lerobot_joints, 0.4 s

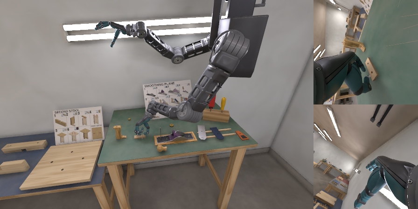R joints 67 -2 -43 78 1 -45 37, 720 126 648, 75 35 -57, 52 24 82, 96, tips 15 -12 123, 21 106 124, 4 106 125, -13 107 122. L joints 24 15 -53 71 -19 -90 59, 499 233 23, -24 52 -82, -92 -40 1, 9, tips 17 -30 107, 17 -64 108, 6 -43 73, -10 -40 66. Torso joints 598. Base. Camera 138 926 680, 29 -83 -47, -95 -30 -5
{"right_j1.pos": 66.6, "right_j2.pos": -2.3, "right_j3.pos": -43.1, "right_j4.pos": 78.5, "right_j5.pos": 1.0, "right_j6.pos": -44.9, "right_j7.pos": 37.3, "right_grip.pos": 100, "right_thumb_x.pos": 15.0, "right_thumb_y.pos": -12.1, "right_thumb_z.pos": 123.1, "right_index_x.pos": 21.1, "right_index_y.pos": 105.7, "right_index_z.pos": 124.2, "right_middle_x.pos": 4.0, "right_middle_y.pos": 106.4, "right_middle_z.pos": 125.3, "right_ring_x.pos": -12.5, "right_ring_y.pos": 106.7, "right_ring_z.pos": 121.6, "left_j1.pos": 23.5, "left_j2.pos": 15.3, "left_j3.pos": -53.1, "left_j4.pos": 70.7, "left_j5.pos": -18.7, "left_j6.pos": -89.8, "left_j7.pos": 59.4, "left_grip.pos": 9, "left_thumb_x.pos": 17.3, "left_thumb_y.pos": -29.7, "left_thumb_z.pos": 106.7, "left_index_x.pos": 17.5, "left_index_y.pos": -64.3, "left_index_z.pos": 108.1, "left_middle_x.pos": 6.0, "left_middle_y.pos": -43.1, "left_middle_z.pos": 73.0, "left_ring_x.pos": -10.1, "left_ring_y.pos": -40.2, "left_ring_z.pos": 66.0, "t1.pos": 597.5, "forward.pos": 0.0, "left.pos": 0.0, "turn_left.pos": 0.0}

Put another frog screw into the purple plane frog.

{"right_j1.pos": 66.6, "right_j2.pos": -2.3, "right_j3.pos": -43.1, "right_j4.pos": 78.5, "right_j5.pos": 1.0, "right_j6.pos": -44.9, "right_j7.pos": 37.3, "right_grip.pos": 100, "right_thumb_x.pos": 14.9, "right_thumb_y.pos": -12.0, "right_thumb_z.pos": 123.1, "right_index_x.pos": 21.1, "right_index_y.pos": 105.6, "right_index_z.pos": 124.2, "right_middle_x.pos": 3.9, "right_middle_y.pos": 106.3, "right_middle_z.pos": 125.3, "right_ring_x.pos": -12.6, "right_ring_y.pos": 106.7, "right_ring_z.pos": 121.6, "left_j1.pos": 12.4, "left_j2.pos": 26.9, "left_j3.pos": -44.5, "left_j4.pos": 88.2, "left_j5.pos": -10.8, "left_j6.pos": -73.3, "left_j7.pos": 67.1, "left_grip.pos": 10, "left_thumb_x.pos": 17.4, "left_thumb_y.pos": -29.5, "left_thumb_z.pos": 107.2, "left_index_x.pos": 17.1, "left_index_y.pos": -64.3, "left_index_z.pos": 108.0, "left_middle_x.pos": 5.9, "left_middle_y.pos": -43.7, "left_middle_z.pos": 74.2, "left_ring_x.pos": -10.1, "left_ring_y.pos": -40.3, "left_ring_z.pos": 65.9, "t1.pos": 597.5, "forward.pos": 0.2, "left.pos": 0.0, "turn_left.pos": 0.0}
